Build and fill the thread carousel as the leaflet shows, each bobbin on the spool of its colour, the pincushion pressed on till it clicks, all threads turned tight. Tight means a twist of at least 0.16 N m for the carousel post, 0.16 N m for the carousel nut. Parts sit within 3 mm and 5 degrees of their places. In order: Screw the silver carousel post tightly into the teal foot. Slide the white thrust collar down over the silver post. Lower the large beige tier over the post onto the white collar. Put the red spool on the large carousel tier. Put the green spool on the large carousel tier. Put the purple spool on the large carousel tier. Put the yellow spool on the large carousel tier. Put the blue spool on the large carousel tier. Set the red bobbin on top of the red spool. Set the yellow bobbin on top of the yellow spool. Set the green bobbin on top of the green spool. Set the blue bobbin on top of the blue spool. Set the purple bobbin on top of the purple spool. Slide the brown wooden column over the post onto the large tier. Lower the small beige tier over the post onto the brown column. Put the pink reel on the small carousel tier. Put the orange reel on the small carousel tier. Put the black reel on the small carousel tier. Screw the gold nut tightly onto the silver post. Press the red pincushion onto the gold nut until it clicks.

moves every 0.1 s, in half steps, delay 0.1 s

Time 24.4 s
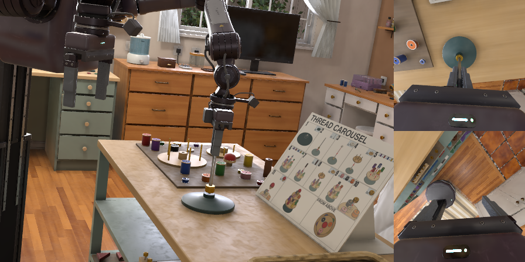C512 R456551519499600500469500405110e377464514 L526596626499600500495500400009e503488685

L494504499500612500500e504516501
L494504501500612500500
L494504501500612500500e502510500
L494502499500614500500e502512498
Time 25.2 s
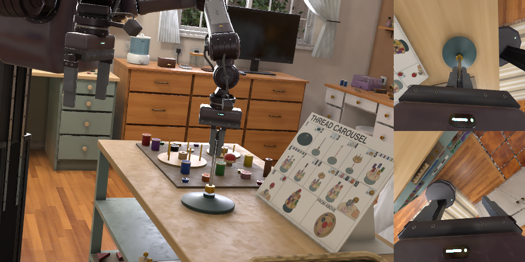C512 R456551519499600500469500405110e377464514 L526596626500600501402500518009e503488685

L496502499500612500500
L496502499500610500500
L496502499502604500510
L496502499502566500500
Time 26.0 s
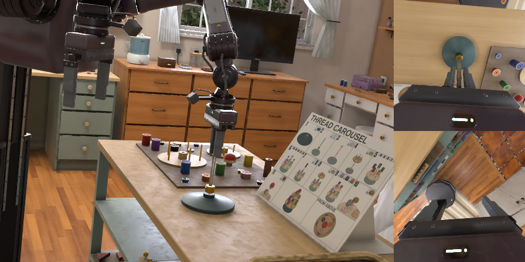C512 R456551519499600500469500405110e377464514 L527597626501600500465500594019e502485683

hold
hold
hold
L494502499500454500500
L494502499500406500500
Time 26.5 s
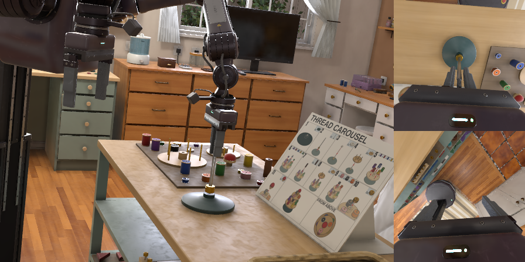C512 R455551519499600500469500405110e377464514 L527596626501600500453500588019e502486683

L494502501500390500500
L494502499500390500500
L494502499502390500500
L492502498502390500500
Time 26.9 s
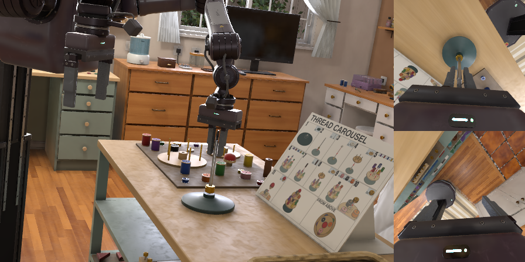C512 R456551519499600500469500405110e377464514 L526597626500600501403500524019e503492687

L493500496500390500500
L495500497500390500500
L494502499500390500500
L494502499500390498500e502528509
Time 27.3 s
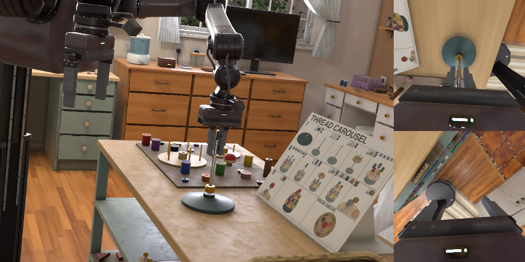C512 R456551519499600500469500405110e377464514 L526596626499600500417499444019e504499689

L494502499502390498500e502508502
L495502497502390500500e501502496
L495500495500390500500e500504500
L495500495500390500500e500506500
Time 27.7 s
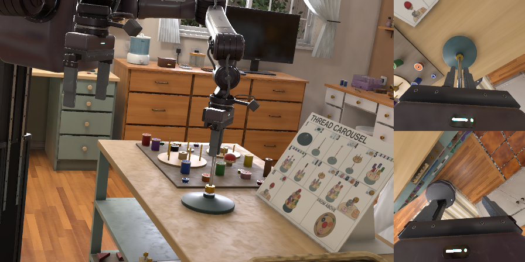C512 R456551519499600500469500405110e377464514 L526597626499600500486500401019e504500690

L496500497500392500500
L496502499500390500500e500506500
L496502499502390500500
L496500497502390498500e501502496
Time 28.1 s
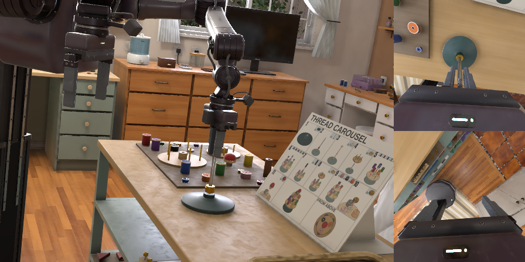C512 R456551519499600500469500405110e377464514 L526596626499600499564500423019e504500690

L495502497500390500500
R489500492 L496500497500390500500e500504500
L496502501502390500500e500500498
L496498497500390500500
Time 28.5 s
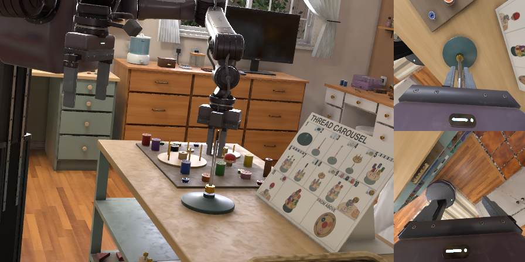C512 R456551519499600500469500405110e377464514 L526597626500600499600500495019e504500690

L494500499500390500500e500506498
L496502499500390500500e500500498
L496500497500390500500e500500498
L494502501502396500481
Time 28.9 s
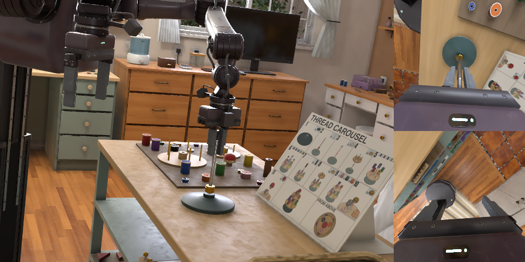C512 R456551519499600500469500405110e377464514 L526597626501600499570500571019e504500691

L496500499502436500500
L496502499500478500500
hold
hold
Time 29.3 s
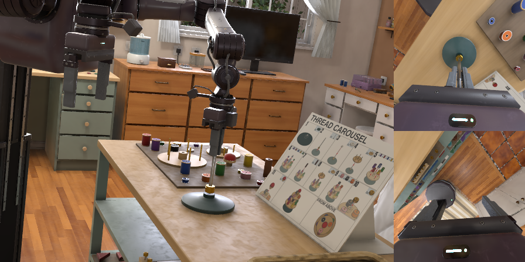C512 R456551519499600500469500405110e377464514 L526597626501600499547500588009e504502691

hold
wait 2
L494500499500548500500e499488494
L494500499500598500500
L495500497500616500500
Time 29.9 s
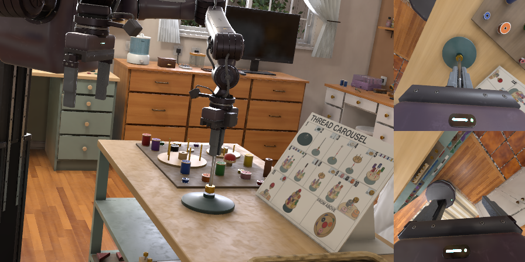C512 R456551519499600500469500405110e377465514 L526597626501600499576500565009e504499690

L495500497500616500500e500482492
L494500499500618500500
L494500499500618500500e498480489
L494500499500618500500
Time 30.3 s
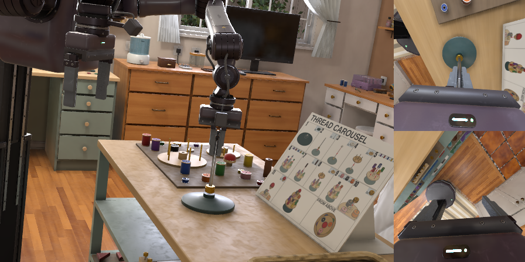C512 R456551519499600500469500405110e377464514 L526597626500600499598500483009e504493688

L494500499500618500500e497478485
L494500499500616500500e498488487
L494500499500616500500
L494500499500618500500e502510498
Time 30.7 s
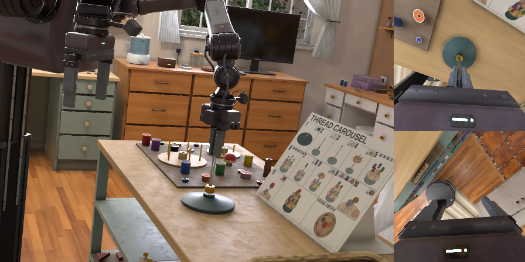C512 R456551519499600500469500405110e377464514 L526597626499600499549500413009e503489685

L494502499500618500500
L494502499500618502500e503508496
L494502499500618500500e504516501
L494502499500616500500
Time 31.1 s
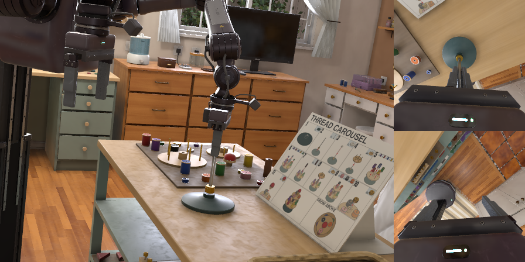C512 R456551519499600500469500405110e377464514 L526597626499600500462500408009e503489685

L494502499500616502500e502510498
L494502499502618500500e503510496
L494502499500618500500e502510498
L494502499502616502500e502510498
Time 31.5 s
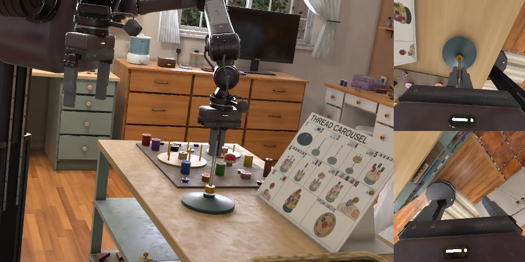C512 R456551519499600500469500405110e377464514 L526597626500600500404500471009e503489685

L494502499502616500500e502510498
L496502499500618500500e502508500
L496502499502618500500
L496502499502618500500
